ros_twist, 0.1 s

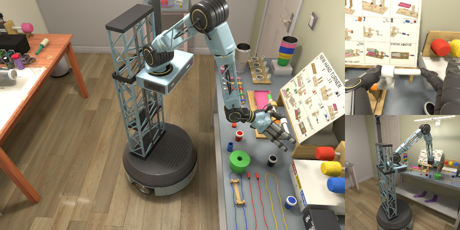R 802 -60 182, 86 39 -34, 41 -91 -1, 93, tips 0 -62 176, 30 116 164, 0 55 178, -30 118 163. Base. Camera 743 -1064 1132, -35 62 -70, 88 47 -3

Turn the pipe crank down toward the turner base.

twist: {linear: {x: -0.019, y: -0.010, z: -0.001}, angular: {x: -0.03, y: 0.05, z: 0.00}}
gripper: {position: 0.078}
thumb: {thumb_x: 0.000, thumb_y: 0.021, thumb_z: -0.005}
index: {index_x: 0.000, index_y: -0.019, index_z: 0.011}
middle: {middle_x: 0.000, middle_y: -0.019, middle_z: -0.004}
ring: {ring_x: 0.000, ring_y: -0.021, ring_z: 0.017}
cmd_vel: {linear: {x: 0.000, y: 0.000}, angular: {z: 0.00}}
